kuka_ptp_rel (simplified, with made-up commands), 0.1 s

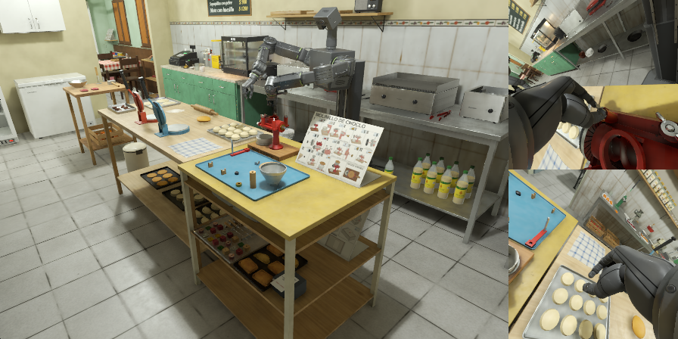R joints 114 36 -124 106 65 -49 73, 568 -118 280, 0 1 -100, 99 17 0, 5, tips 13 27 105, 13 52 105, 6 37 62, -8 34 55, -18 33 50. L joints 92 41 -104 92 128 -64 -77, 475 107 234, -1 -1 -100, 41 91 -1, 3, tips 19 -29 104, 13 -54 105, 5 -36 60, -8 -34 54, -18 -33 47. Torso joints 894. Base. Camera 1210 1940 765, -28 -86 -42, -95 32 -3

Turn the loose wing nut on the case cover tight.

R: PTP_REL {A1 0.00, A2 -0.02, A3 0.00, A4 -0.08, A5 0.07, A6 0.03, A7 -0.08}
R: GRIP(5.2)
L: PTP_REL {A1 1.00, A2 0.88, A3 -1.30, A4 1.63, A5 -0.66, A6 2.91, A7 3.61}
L: GRIP(8.6)
L: SET_thumb({thumb_x -1.8, thumb_y 0.5, thumb_z 0.2})
L: SET_middle({middle_x 0.2, middle_y 0.2, middle_z 1.5})
L: SET_little({little_x 0.0, little_y 0.2, little_z 1.0})
